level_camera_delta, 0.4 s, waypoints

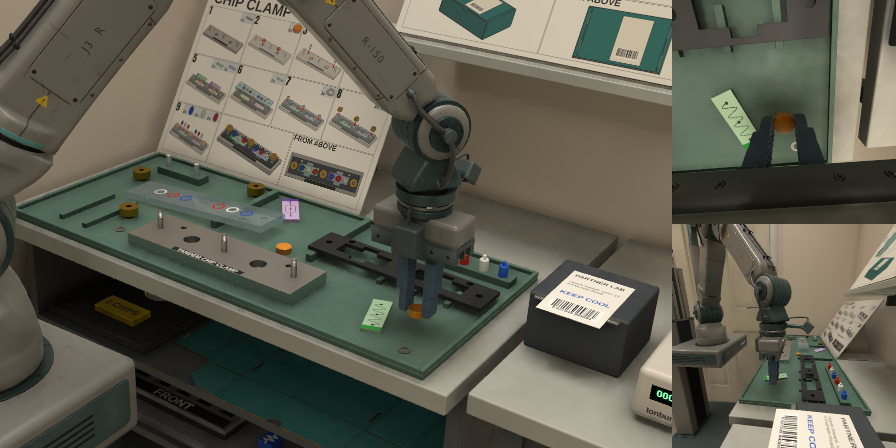R 121 573 1038, 1 100 0, 82 -1 -57, 20. Camera 620, 2 42 91, 100 -4 0

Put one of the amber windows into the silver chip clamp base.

R470460520501501501494
